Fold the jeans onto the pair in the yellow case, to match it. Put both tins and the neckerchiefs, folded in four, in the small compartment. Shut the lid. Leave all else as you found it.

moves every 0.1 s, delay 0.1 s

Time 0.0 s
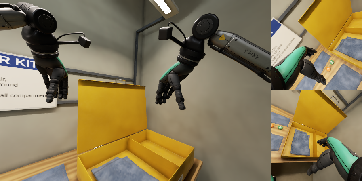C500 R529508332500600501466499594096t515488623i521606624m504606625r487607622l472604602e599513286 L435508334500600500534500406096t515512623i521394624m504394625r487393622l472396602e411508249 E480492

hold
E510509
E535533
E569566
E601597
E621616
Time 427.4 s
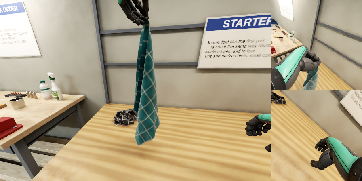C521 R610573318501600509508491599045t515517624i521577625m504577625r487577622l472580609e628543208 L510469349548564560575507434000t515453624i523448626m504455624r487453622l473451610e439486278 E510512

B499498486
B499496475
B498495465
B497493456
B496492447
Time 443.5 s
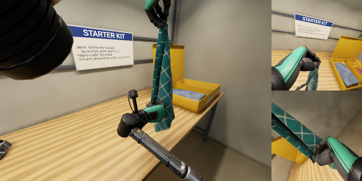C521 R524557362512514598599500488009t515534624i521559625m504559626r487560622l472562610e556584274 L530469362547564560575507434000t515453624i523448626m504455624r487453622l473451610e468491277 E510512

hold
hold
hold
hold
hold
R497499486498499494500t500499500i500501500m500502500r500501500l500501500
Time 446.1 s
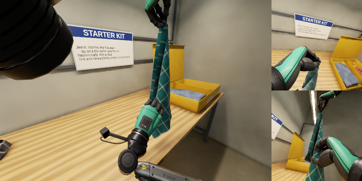C521 R514555345528527592535408516027t515526624i521568625m504568625r487568622l472570610e572583272 L530469362547564560575507434000t515453624i523448626m504455624r487453622l473451610e468491277 E510512

R497500498495498484500t500498500r500502500l500502500
R497500499495498484500i500501500m500501500
R496499499495499484500e509489503
R496499500493500484500
R496499500491502484500
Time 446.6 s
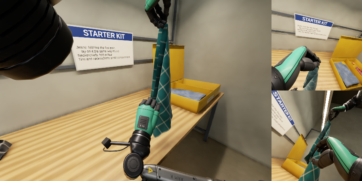C521 R512555345535527590505404526030t515524624i521569625m504569625r487570622l472572610e577578274 L530469362547564560575507434000t515453624i523448626m504455624r487453622l473451610e468491278 E510512

R495500500489503485500
R495499501489503485500
R495499501489502484500
R496500502490502484500e498489507
R496500502490503485500e496488508
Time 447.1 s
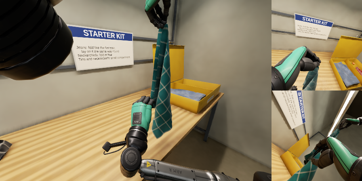C521 R510555345548531582480413545030t515524624i521569625m504569625r487570622l472572610e575574277 L530469362547564560575507434000t515453624i523448626m504455624r487453622l473451610e468491278 E510512

R496500503489503485500e494489507
R495500503489502485500
R495500503490502485500
R495501504490503484500
R495500504489503484500
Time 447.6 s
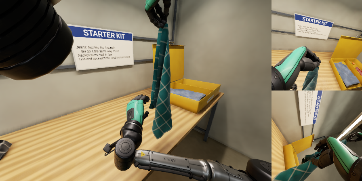C521 R509555347562530573460432562030t515524624i521569625m504569625r487570622l472572610e571568280 L530469362547564560575507434000t515453624i523448626m504455624r487453622l473451610e468491278 E510512

R495501505489503485500
R495501505490503485500
R496501505490503485500e491487506
R495502505489502485500
R496502505489502485500
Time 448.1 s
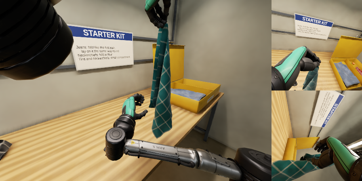C521 R507556349574524563449460576030t515524624i521569625m504569625r487570622l472572610e566563283 L530469362547564560575507434000t515453624i523448626m504455624r487453622l473451610e468491277 E510512

R496502506490502484500
R496502506490503484500
R495502506489503485500
R495502506489503485500
R496502506490502486500e489485503
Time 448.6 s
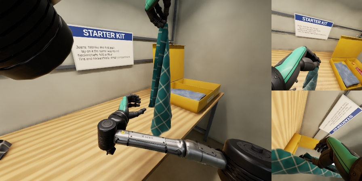C521 R505557353583513554446492584030t515524624i521569625m504569625r487570622l472572610e558558285 L530469362547564560575507434000t515453624i523448626m504455624r487453622l473451610e468491277 E510512

R498501504494501491500e494487503
Re499494501
hold
hold
hold
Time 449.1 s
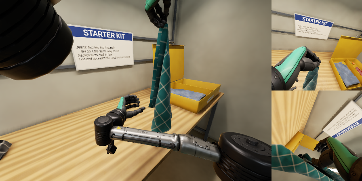C521 R504557354584509553447500585030t515524624i521569625m504569625r487570622l472572610e557555285 L530469362547564560575507434000t515453624i523448626m504455624r487453622l473451610e468491277 E510512

hold
hold
hold
hold
hold
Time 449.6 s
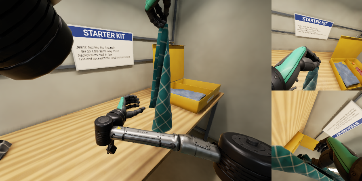C521 R504557354584509553447500585030t515524624i521569625m504569625r487570622l472572610e557555285 L530469362547564560575507434000t515453624i523448626m504455624r487453622l473451610e468491277 E510512

hold
R505500504t500501500i500499500m500499500r500498500l500499500
R510501508t501504500i500498500r500497500l500498500
R512501510t500501500m500498500
R512501510t500502500m500499500r500497500l500497500
R511501509t501507498i500496499m500497499
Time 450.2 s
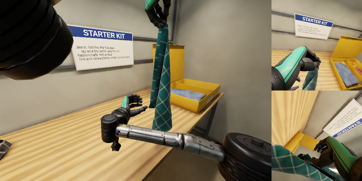C521 R509558358584509553447500585026t515526624i521567625m504568625r487567622l472569610e560555285 L530469362547564560575507434000t515453624i523448626m504455624r487453622l473451610e468491277 E510512

R510500507t500499500i500499500m501500500
R510500507t500505499i500497499m500498499
R509500506t500509498i500495499m500497499
R509500506t501514496i500493498m500496499
R508499506t500496501i500502501m500500501
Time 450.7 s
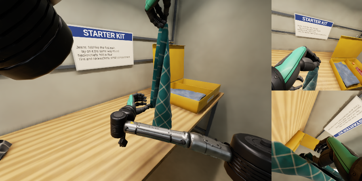C521 R514558361584509553447500585010t516537621i521561624m504564624r487566622l472568610e564555285 L530469362547564560575507434000t515453624i523448626m504455624r487453622l473451610e468491277 E510512

R507499505t500495502i500503501r500496500l500495500
R507500504t499490503i500505502r500500499l501500500
R507500504r500501500l500501500
R507500504
R506499504r500501500
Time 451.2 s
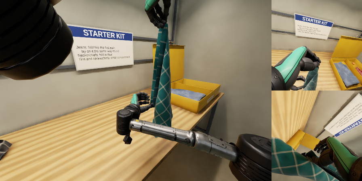C521 R518558364584509553447500585021t515529624i521566626m504565625r487566622l472568610e567555284 L530469362547564560575507434000t515453624i523448626m504455624r487453622l473451610e468491277 E510512

R505499503
hold
R501500500
hold
hold
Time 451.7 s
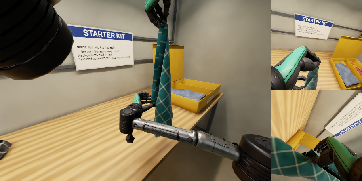C521 R519558365584509553447500585022t515529624i521566626m504565625r487566621l472568610e568555284 L530469362547564560575507434000t515453624i523448626m504455624r487453622l473451610e468491277 E510512

hold
hold
hold
hold
hold
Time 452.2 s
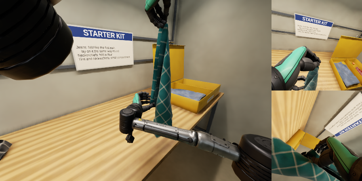C521 R519558365584509553447500585022t515529624i521566626m504565625r487566621l472568610e568555284 L530469362547564560575507434000t515453624i523448626m504455624r487453622l473451610e468491277 E510512

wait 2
R501499499t500502500i500497500m500498500r500498500l500498500
R502499498t500504499i500497499m500499500r500494500l500494500
R502500497t500501500m500498500r500498500l501497500
R501500497t500503500i500495500m500495500r500496500l501496500
R501500498t500502501i500497501
R501499498t500503500i500496500m500495500r500495500l500495500
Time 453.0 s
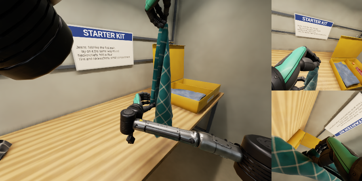C521 R520558364584509553447500585013t515532624i521560626m504560625r487561622l473562610e569556284 L530469362547564560575507434000t515453624i523448626m504455624r487453622l473451610e468491277 E510512

R501499498t500504500i500496500m500496500
Rt500501500i500498500m500499500r500495500l500496500
Rt501508498i500495499m500499499r500495500l500496500
R501500500t500503500i500496500m500496500r500497500l500498500
Rt500503500i500495500r500495500l500494499
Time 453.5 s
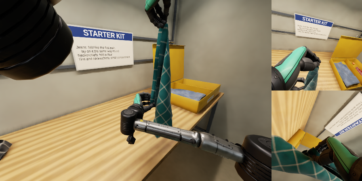C521 R521558363584509553447500585002t516539623i521555625m504557625r487554622l472556610e569556284 L530469362547564560575507434000t515453624i523448626m504455624r487453622l473451610e468491277 E510512

R500500499t499501501i500496500m500496500r500495500l500494499
Rt500503500i500494499m500495500r500495500l500494500
Rt500504500i500495499m500495500r500496500
Rt500505500i500495499m500495500
Rt500506500m500496500
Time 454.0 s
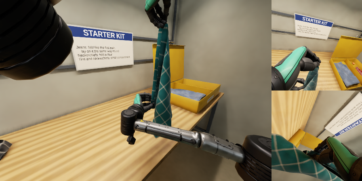C521 R521558363584509553447500585000t515538625i522552626m504550626r487547622l472550610e569556284 L530469362547564560575507434000t515453624i523448626m504455624r487453622l473451610e468491277 E510512

Rt501507498i499495498m500498499
Rt502517494i498490496m500495497
Rt503524490i498486494m501493496
Rt503525490i498485494
Rm501493497
